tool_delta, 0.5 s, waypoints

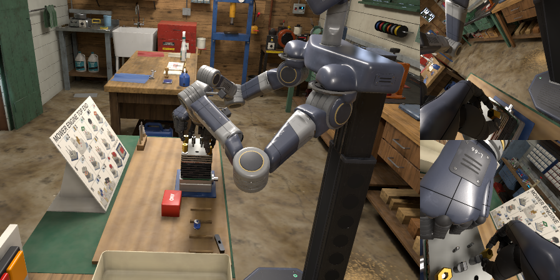R -58 528 1202, 0 100 0, -73 0 -69, 8, tips 14 31 124, 17 63 125, 7 44 69, -9 40 62, -21 39 55. L 28 528 1120, 0 100 0, -43 0 -90, 10, tips 18 -30 124, 16 -65 125, 6 -44 69, -9 -40 60, -21 -40 54. Base. Camera 722, 2 41 91, 100 -6 0

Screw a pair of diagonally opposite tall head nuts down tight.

R499500501500500500499t500501500i500500500m500500500r500500500l500500499 L500500501500500463504t499503500i499499500m500500503r500500505l500500503
